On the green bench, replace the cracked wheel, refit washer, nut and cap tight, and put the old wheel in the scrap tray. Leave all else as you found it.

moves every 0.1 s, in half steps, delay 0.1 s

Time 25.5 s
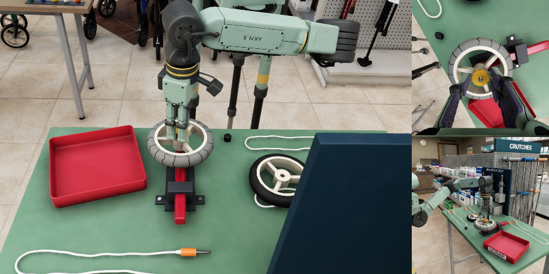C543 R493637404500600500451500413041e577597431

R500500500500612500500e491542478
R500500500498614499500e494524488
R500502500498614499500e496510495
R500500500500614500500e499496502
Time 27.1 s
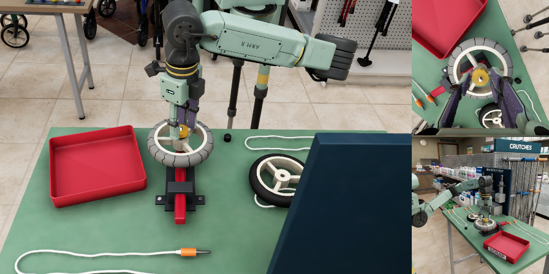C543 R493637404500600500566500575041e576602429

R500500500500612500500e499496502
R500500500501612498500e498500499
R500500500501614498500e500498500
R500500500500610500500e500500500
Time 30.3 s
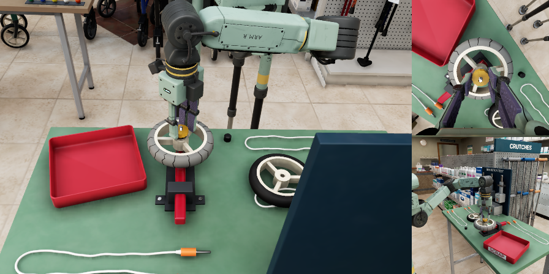C543 R493637404500600500546500589033e577594433

R500498500500386500500e500502497
R500498500500386500500e499496502
R500496500500388500500e499498502
R500496500500388500500e498502499
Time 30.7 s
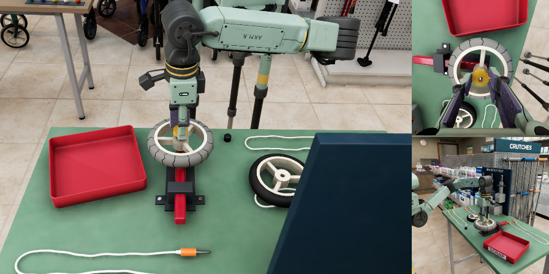C543 R493637404500600500465500594033e577593433

R500496500500386500500e500498500
R500496500500386500500e499496502
R500496500500386500500e499494502
R500496500500388500500e501504498
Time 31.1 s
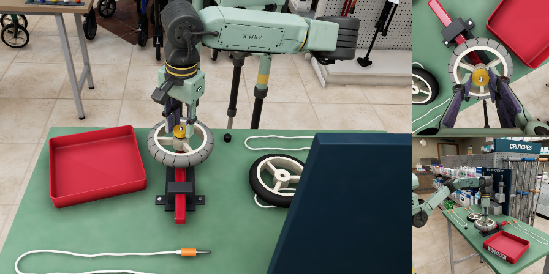C543 R493637404500600500406500535033e577593433

R500496500500390500500e498500499
R500496500500386500500e498502499
R500496500500386500500e500494503
R500494500500390500500e499496502
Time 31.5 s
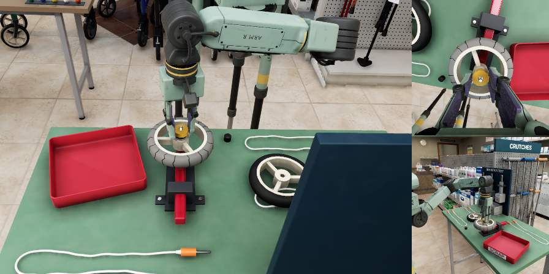C543 R493637404500600500411500454033e577593433

R500494500498388499500e498502499
R498494499498388499500e497498500
R498494499500390500500
R501494498500408500500
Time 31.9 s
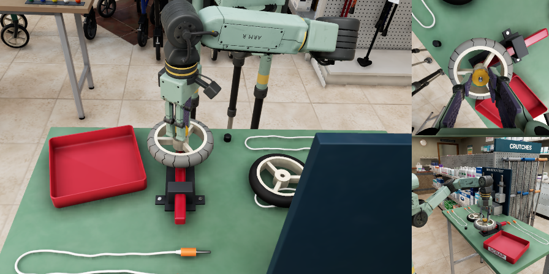C543 R493636404500600500473500404033e577592434

R501494498498430499500
R501494498498462499500
hold
hold
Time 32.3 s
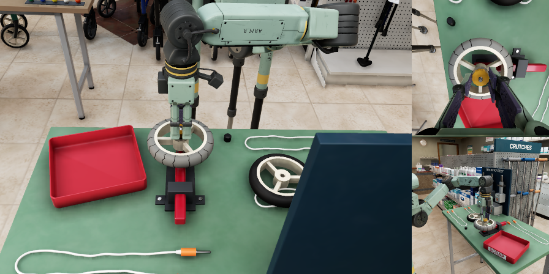C543 R493636404500600500506500400033e576588436

R500500500500500500500
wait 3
R500500500500500500510
R500500500500500500509
hold
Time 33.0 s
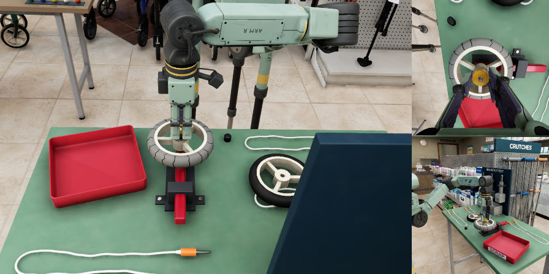C543 R493636404500600500506500400036e576587436

hold
R500500500500502500500
R500498500500522500500
R501496498500548500500
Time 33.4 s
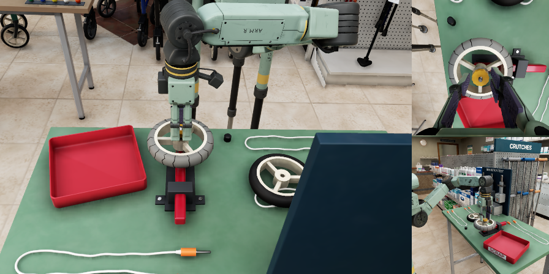C543 R493636404500600500504500400042e576588436

R501496498500576500500
R500500500500598500500
R499500502500610500500e499548474
R500500500500610500500
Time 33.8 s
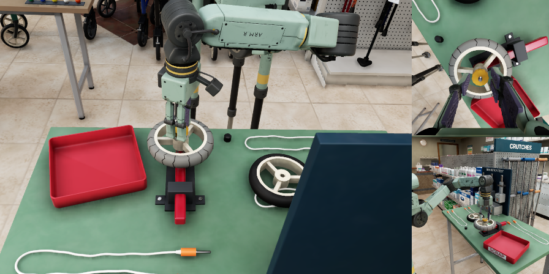C543 R493636404500600500445500416042e577596432

R500502500500610500500
R500502500500610500500e495526486
R500500500500614500500e499510494
R500500500500614500500e498502499
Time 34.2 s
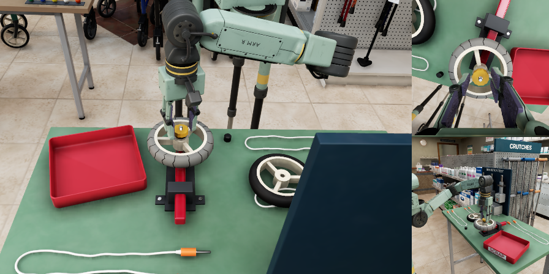C543 R493636404500600500401500484042e576602429

R500500500500612500500e500500500
R500500500500612500500
R500500500500612500500e500500500
R500502500500612500500e500500500
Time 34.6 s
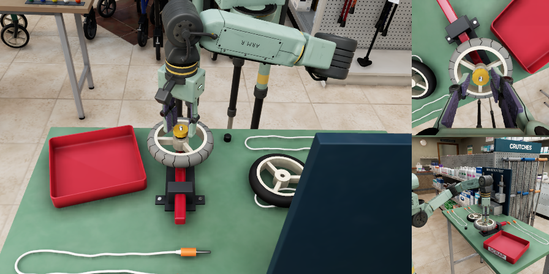C543 R493636404500600500422500563042e576603428

R500500500500612500500e502492504
R500502500500610500500
R500500500500612500500e500494503
R500500500500614500500
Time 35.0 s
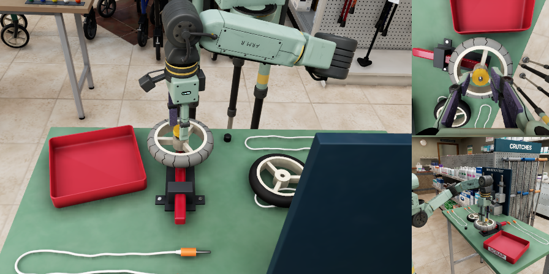C543 R493636404500600500494500600042e576602429

R500500500500614500500e500494503
R500502500500610500500e500500500
R500500500500610500500e500494503
R500500500500612500500e498502499
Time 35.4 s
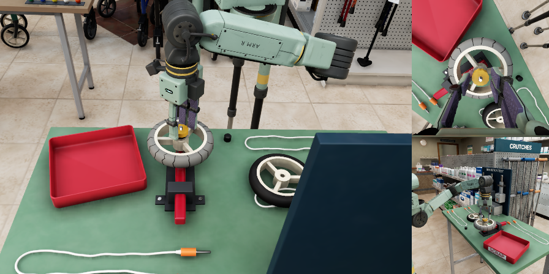C543 R493636404500600500570500571042e576602429

R501500498500612500500e499496502
R500500500500612500500e498502499
R500500500500614500500e499494502
R500500500500614500500
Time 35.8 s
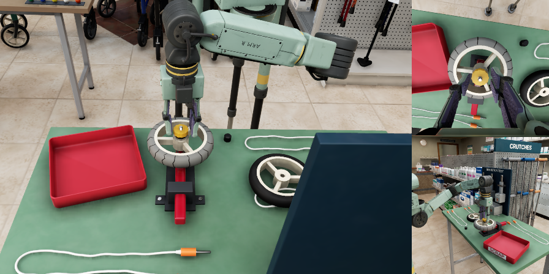C543 R493636404500600500600500495042e576602429

R500500500500612500500e498500499
R500502500500612500500e498500499
R500500500500596500500
R500500500500572500500
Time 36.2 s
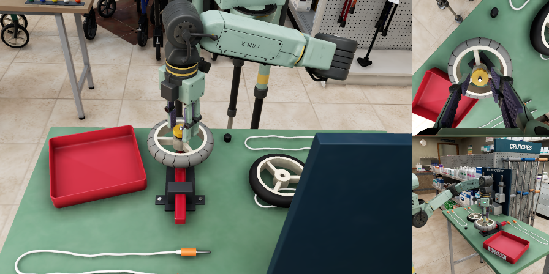C543 R493636404500600500565500424042e576604428

R500500500500544500500
hold
hold
R500502500498500499487
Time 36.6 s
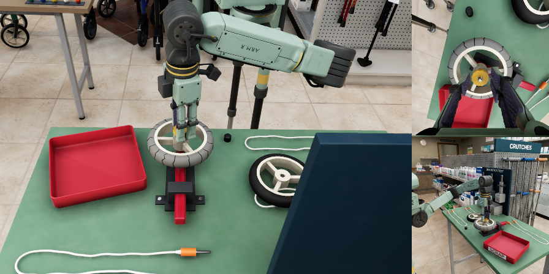C543 R493636404499600500542500409042e575606427

hold
R500500500
hold
hold
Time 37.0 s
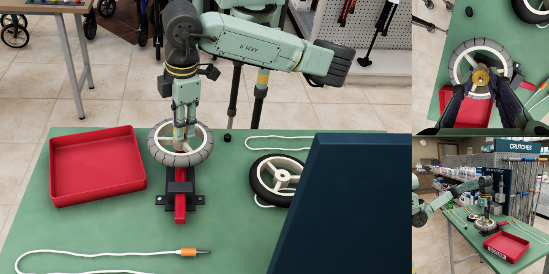C543 R493637404500600500542500409033e575606427

hold
R501498498500498500495
R501498498500480500500
R501498498500454500500
R501498498500424500500
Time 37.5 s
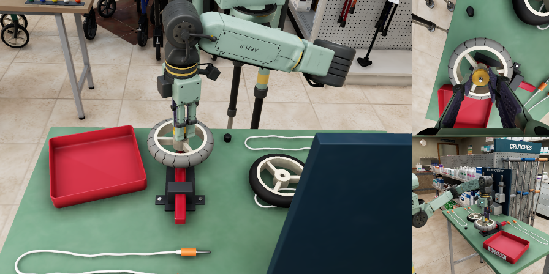C543 R493637404500600500551500414033e576604428

R501498498500400500500
R501498498500388500500
R501498498500384500500e505454524
R501498498500386500500
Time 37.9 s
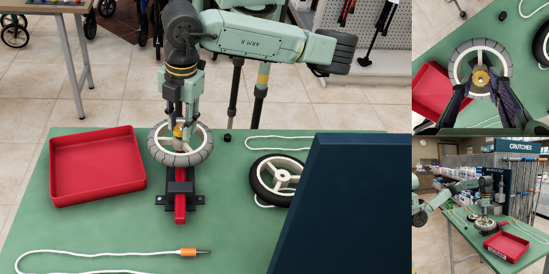C543 R493637404500600500595500469033e577596431

R501498498500384500500e502480511
R501498498500386500500e500496503
R501496498500386500500e502500501
R503496500500388500500e500496503
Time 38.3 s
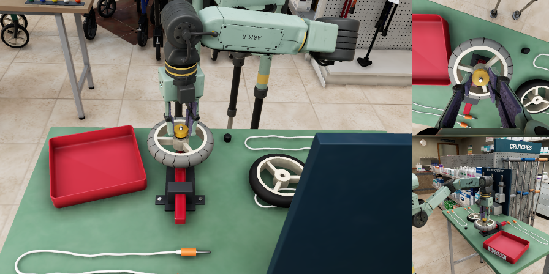C543 R493637404500600500586500551033e577594433

R502496501500388500500e500496503
R500496500500386500500e501502498
R500496500500386500500e500498500
R500496500498388499500e498502499
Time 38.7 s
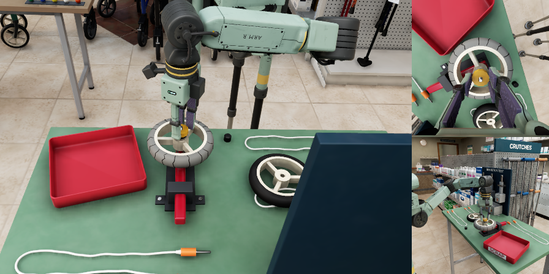C543 R493636404500600500519500598033e577594433

R500496500498388499500e499492504
R500496500500386500500e500498500
R500496500500388500500e500500500
R500494500500386500500e500500500
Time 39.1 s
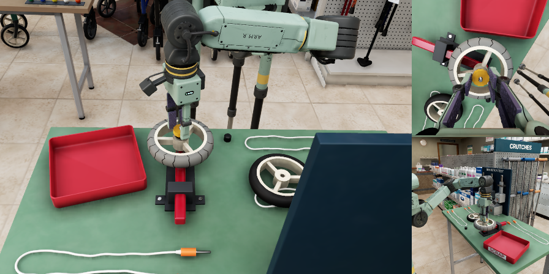C543 R493636404500600500440500580033e577594433

R500494500500388500500e500494503
R500494500498388499500e500494503
R500494500498386499500e498502499
R500494500498386499500e499498502
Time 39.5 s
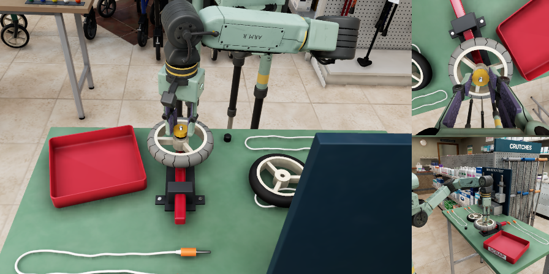C543 R493636404500600500401500510033e577594433

R500494500499386502500e500502500
R500494500499386502500e500494503
R498494499500388500500e499496502
R498494499498386499500e498486506
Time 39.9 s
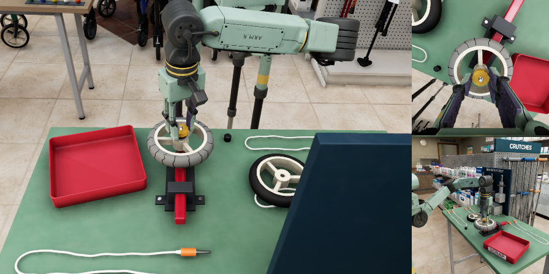C543 R493636404500600500426500432033e577593433

R501494498498388499500e499480512
R501494498500404500500e499490504
R501494498500426500500
R501494498498456499500
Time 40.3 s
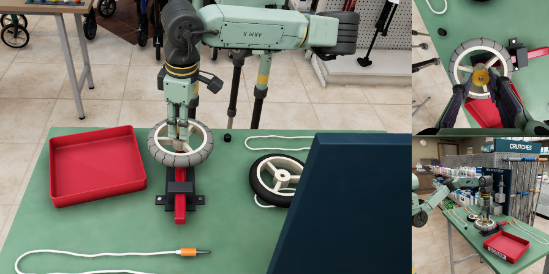C543 R493636404500600501492501400033e577591435

R501494498498482499500
hold
hold
R500500500500500500500
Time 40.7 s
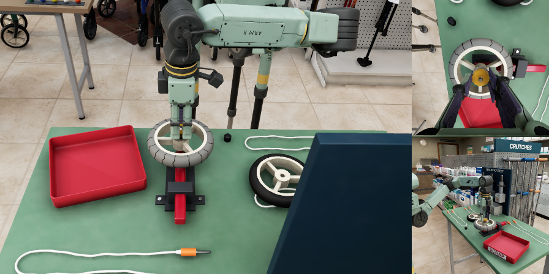C543 R493636404500600500506500400033e577590435

hold
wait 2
R500500500500502500510
R500500500500502500509
hold
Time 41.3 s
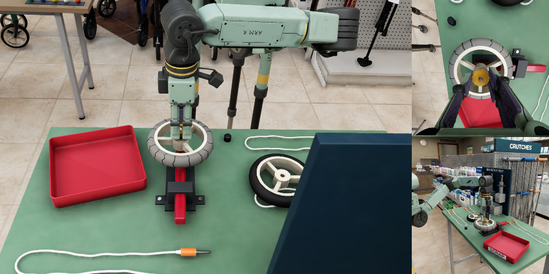C543 R493636404500600500506500400037e577590435

hold
R500500500500506500500
R501496498500528500500
R501494498500554500500
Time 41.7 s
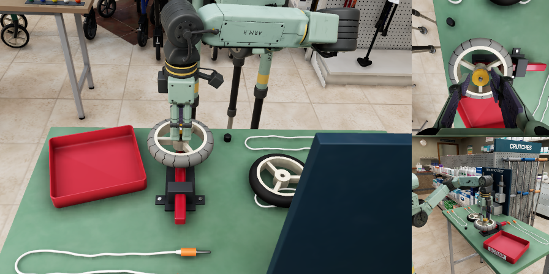C543 R493636404500600500496500400042e577590435

R500498500500582500500
R500500500500602500500e498544476
R500500500500610500500
R500500500500612500500
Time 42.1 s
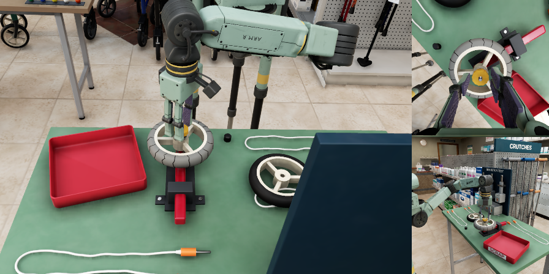C543 R493635404500600500433500426042e576598430

R500500500500612500500
R500502500500610500500e498508496
R500502500500612500500e500500500
R500500500500612500500e499496502
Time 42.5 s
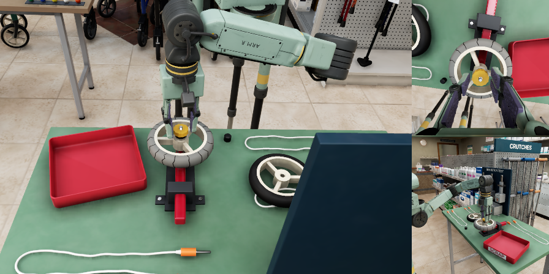C543 R493636404500600500400500500042e576602429

R500500500500614500500e500500500
R500500500500612500500e502498501
R500500500500614500500e500500500
R500502500500612500500e500498500
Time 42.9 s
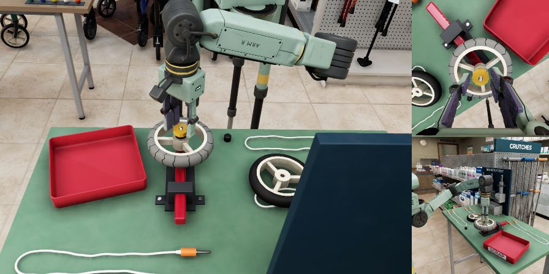C543 R493636404500600500433500574042e576602429

R500500500500614500500e500500500
R500500500500612500500e502498501
R500500500500610500500e500500500
R500500500500610500500e500500500
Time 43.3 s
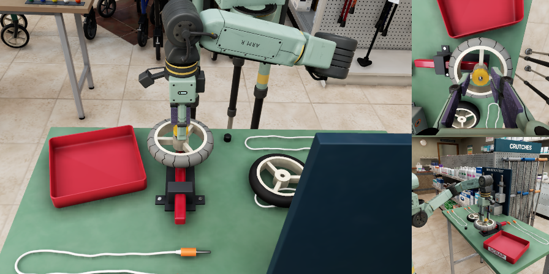C543 R493636404500600500510500599042e576602429

R500500500500614500500e500502500
R500500500500612500500e502498501
R500500500500614500500e500500500
R500502500500614500500e500500500
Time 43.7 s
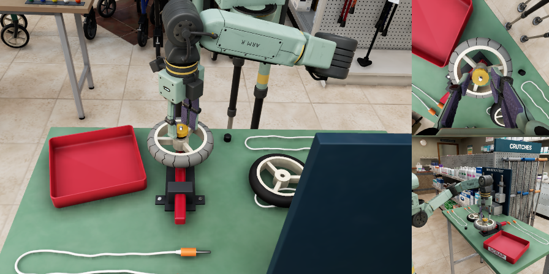C543 R493636404500600500581500558042e576602429

R500502500500612500500e500500500
R500500500500612500500e499496502
R500500500500610500500e498500499
R500500500500612500500e500498500
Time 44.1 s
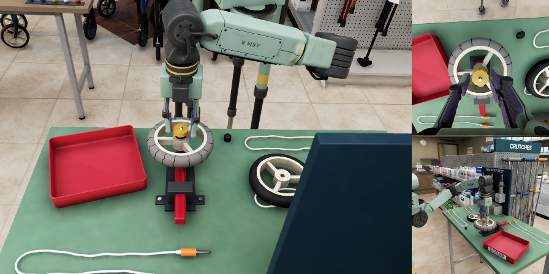C543 R493636404500600500598500478042e576602429

R500500500500612500500
R500500500500606500500
R500502500501588498500e494520491
R500500500500564500500e501488506
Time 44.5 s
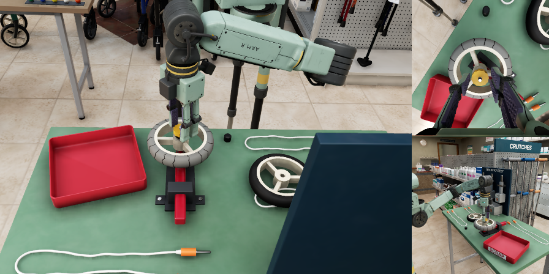C543 R493636404500600500556500417042e575606427

R500500500500534500500
R500500500500510500500
hold
R500500500500500500487
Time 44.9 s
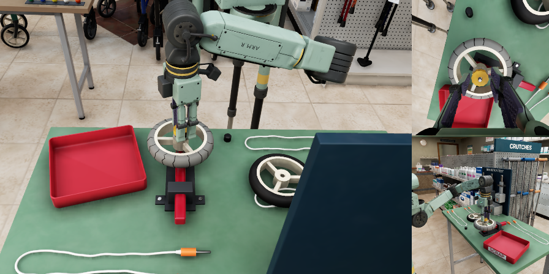C543 R493636404500600500542500409042e576604428

hold
hold
hold
hold
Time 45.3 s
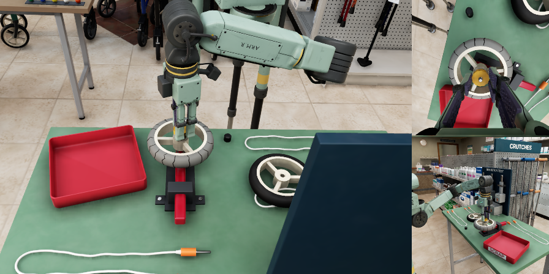C543 R493636404500600500542500409033e576604428

hold
R501500498498494499495
R501500498498472499500
R501500498500446500500e503474512
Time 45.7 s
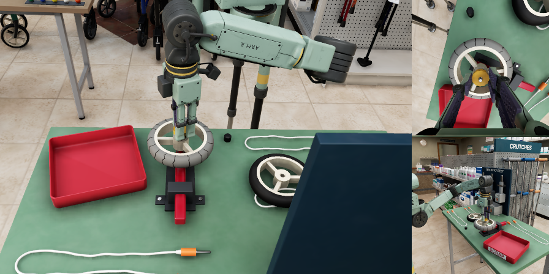C543 R493636404500600500550500413033e576603428

R501498498500418500500
R501498498498396499500
R501498498498386499500
R501498498500386500500e502476511
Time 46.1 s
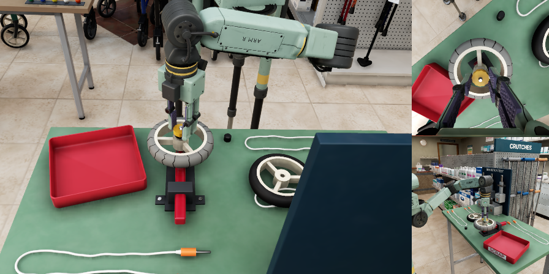C543 R493636404500600500594500465033e577595432

R501498498500386500500e500484507
R501498498498386499500e499494502
R501498498498386499500e498494503
R501498498500388500500e498502499
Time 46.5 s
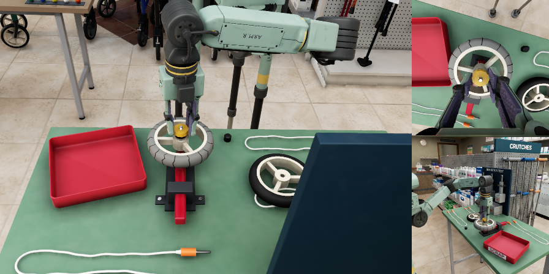C543 R493636404500600500588500547033e577593433

R501498498500388500500e499492504
R501496498500390500500e499496502
R501496498500386500500e500500500
R501496498500386500500e498500499
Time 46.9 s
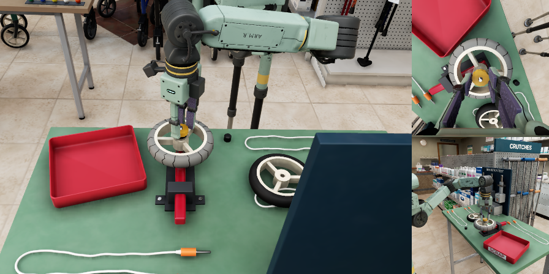C543 R493636404500600500524500597033e577593433

R501496498500386500500e500504497
R500496500500390500500e499496502
R500496500500386500500e499496502
R500496500500386500500e499494502
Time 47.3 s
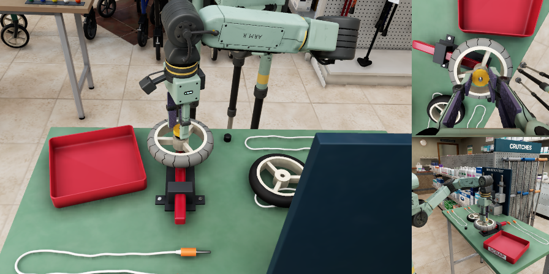C543 R493636404500600500443500582033e577593433

R500496500500390500500e500504497
R500496500500388500500e498502499
R500496500500388500500e498502499
R500494500500388500500e500494503
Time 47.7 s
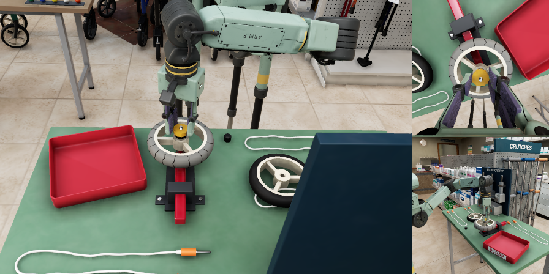C543 R493636404500600500401500514033e577594433

R500494500500386500500e499494502
R500494500500388500500e498502499
R500494500500386500500e498494503
R500494500500386500500e499496502
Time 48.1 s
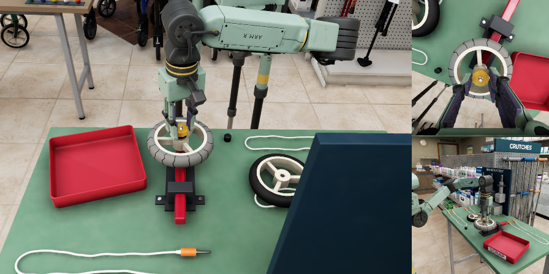C543 R493636404500600500424500435033e577593433

R500494500498388499500e498490503
R500494500500394500500
R500494500500412500500
R500494500500434500500
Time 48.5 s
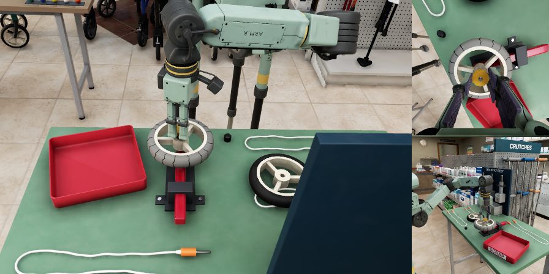C543 R493636404500600500490500401033e577589436

R498494499500464500500
hold
hold
R500500500500500500500
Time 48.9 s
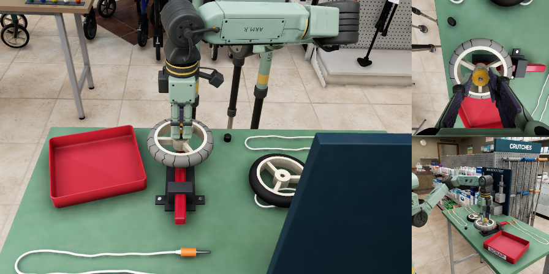C543 R493636404500600500506500400033e577587437

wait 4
R500500500500500500510
R500500500500500500509
hold
hold
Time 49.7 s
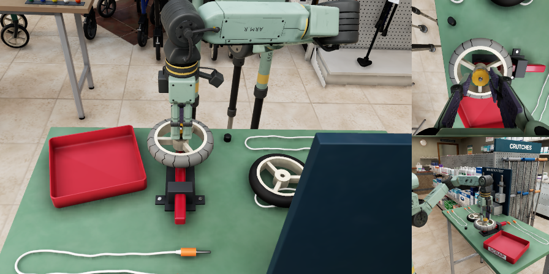C543 R493636404500600500506500400042e577587437

R500498500500512500500e500516490
R500496500500534500500e501540476
R498496499500560500500
R498500499500588500500e496542475
